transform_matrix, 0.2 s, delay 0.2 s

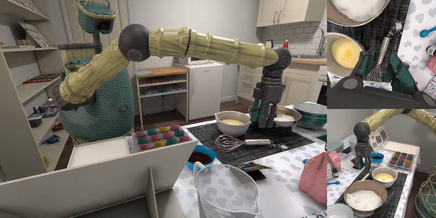R 884 146 121, -4 -2 -100, 71 -70 -2, 42. Base. Camera 963 -565 424, -59 72 -37, 79 62 -5
matrix: 0.700 0.713 -0.044 0.884 0.713 -0.701 -0.021 0.146 -0.046 -0.016 -0.999 0.121; gripper: 0.042
base: 0.000 0.000 0.000

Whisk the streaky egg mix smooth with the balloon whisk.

matrix: 0.695 0.711 -0.110 0.891 0.711 -0.702 -0.044 0.147 -0.109 -0.048 -0.993 0.048
